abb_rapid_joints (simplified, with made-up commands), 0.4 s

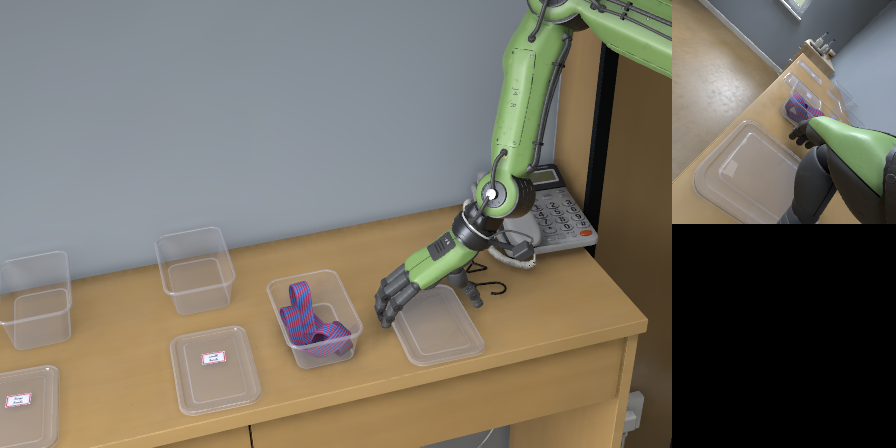R joints -57 121 114 -32 118, 447 -399 799, 0 -12 -99, 100 -3 0, 96, tips 15 -25 115, 21 119 116, 4 120 117, -13 121 113. Torso joints 633. Camera 857 677 1717, -20 -81 -55, -96 27 -5
MoveAbsJ [-56.9,120.7,113.8,-31.7,118.1], v10, fine, tool0;
g_MoveTo 96.0;
Set_thumb [14.7,-25.2,115.1];
Set_index [21.0,119.4,115.5];
Set_middle [3.8,119.7,117.1];
Set_ring [-12.6,120.5,113.2];
Set_torso [632.5];

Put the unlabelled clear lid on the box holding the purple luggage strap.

MoveAbsJ [-57.1,121.0,113.5,-31.5,118.4], v40, fine, tool0;
Set_thumb [14.8,-25.4,115.0];
Set_index [21.0,118.9,115.3];
Set_middle [3.8,119.8,117.3];
Set_torso [616.3];
